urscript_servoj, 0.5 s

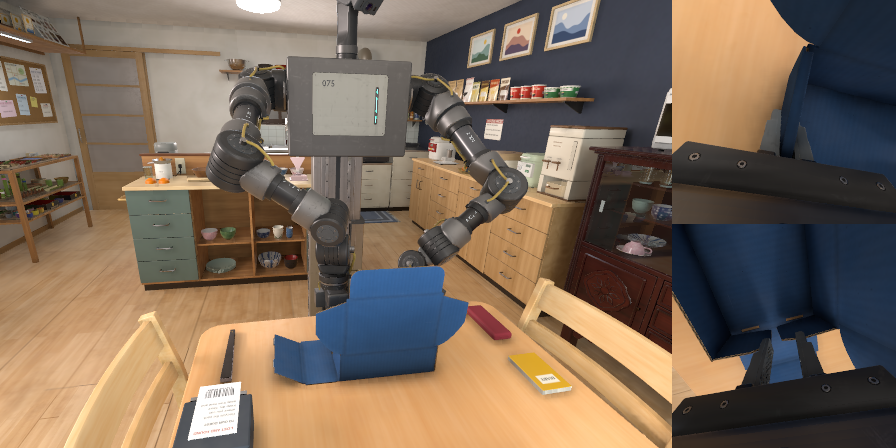R joints 67 9 -115 83 -56 -27 70, 462 -82 789, 15 1 -99, 99 4 15, 30. L joints 48 24 -107 88 -23 -59 127, 463 146 733, 49 1 -87, 4 -100 0, 10. Torso joints 862. Base. Camera 1139 -187 1290, -94 14 -31, 14 99 2
servoj([1.1707, 0.1520, -1.9987, 1.4526, -0.9844, -0.4730, 1.2300]) # right
rq_move(184) # right
servoj([0.8349, 0.4122, -1.8631, 1.5379, -0.3954, -1.0353, 2.2177]) # left
rq_move(232) # left
set_torso([0.862])
set_base([0.000, 0.000, 0.0000])

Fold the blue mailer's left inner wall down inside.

servoj([1.1624, 0.1446, -2.0020, 1.4203, -0.9786, -0.4491, 1.2097]) # right
rq_move(182) # right
servoj([0.8221, 0.3885, -1.9025, 1.4699, -0.3190, -1.0094, 2.1874]) # left
rq_move(227) # left
set_torso([0.860])
set_base([0.000, 0.000, 0.0002])
